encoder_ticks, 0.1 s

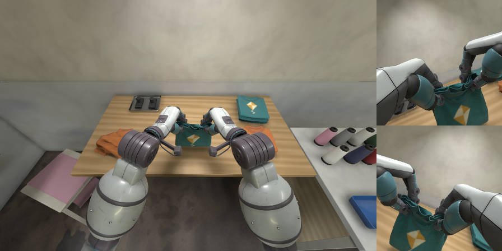R joints 23 13 -13 139 9 -67 23, 599 -74 215, 45 32 -83, 87 4 49, 0, tips 21 47 154, 32 66 155, 6 67 155. L joints 26 13 -20 137 6 -67 27, 602 26 218, 45 -35 -82, -86 8 -50, 1, tips 20 -45 154, 32 -66 155, 6 -67 156. Torso joints 489. Base. Head 0 48. Camera 190 1 672, 67 0 -74, 0 -100 0
2304,2192,1898,3630,2153,1280,2309,0,21,47,154,32,66,155,6,67,155,2339,2196,1822,3612,2117,1286,2350,1,20,-45,154,32,-66,155,6,-67,156,489,0,0,2048,2048,2594

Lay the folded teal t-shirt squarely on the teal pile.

2364,2191,1913,3611,2182,1201,2322,0,25,78,141,29,48,147,7,57,150,2413,2195,1808,3582,2152,1216,2373,0,25,-77,141,29,-47,146,7,-54,149,490,0,0,2048,2048,2594
